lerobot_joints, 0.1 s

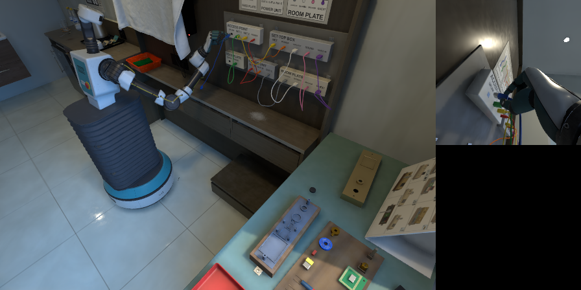R joints 42 39 86 -85 -42 95, 598 -527 1173, 63 -77 9, -9 4 99, 2, tips 18 32 124, 16 55 126, 6 45 64, -10 43 57, -22 41 52. Torso joints 202. Base. Camera -488 -1435 1643, 53 51 -68, 65 -76 -7
{"j1.pos": 42.4, "j2.pos": 38.8, "j3.pos": 86.0, "j4.pos": -84.9, "j5.pos": -42.1, "j6.pos": 95.1, "grip.pos": 3, "thumb_x.pos": 17.9, "thumb_y.pos": 32.3, "thumb_z.pos": 124.5, "index_x.pos": 16.1, "index_y.pos": 54.9, "index_z.pos": 125.6, "middle_x.pos": 6.3, "middle_y.pos": 44.7, "middle_z.pos": 64.0, "ring_x.pos": -9.8, "ring_y.pos": 42.8, "ring_z.pos": 57.0, "little_x.pos": -21.6, "little_y.pos": 41.2, "little_z.pos": 51.7, "t1.pos": 202.2, "forward.pos": 0.0, "left.pos": 0.0, "turn_left.pos": 0.0}

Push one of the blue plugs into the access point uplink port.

{"j1.pos": 42.4, "j2.pos": 38.8, "j3.pos": 86.0, "j4.pos": -84.8, "j5.pos": -42.1, "j6.pos": 95.1, "grip.pos": 0, "thumb_x.pos": 17.7, "thumb_y.pos": 40.4, "thumb_z.pos": 122.4, "index_x.pos": 17.1, "index_y.pos": 48.0, "index_z.pos": 123.7, "middle_x.pos": 6.3, "middle_y.pos": 44.7, "middle_z.pos": 64.0, "ring_x.pos": -9.9, "ring_y.pos": 43.6, "ring_z.pos": 56.1, "little_x.pos": -21.9, "little_y.pos": 41.1, "little_z.pos": 51.8, "t1.pos": 202.2, "forward.pos": 0.1, "left.pos": 0.1, "turn_left.pos": 0.0}
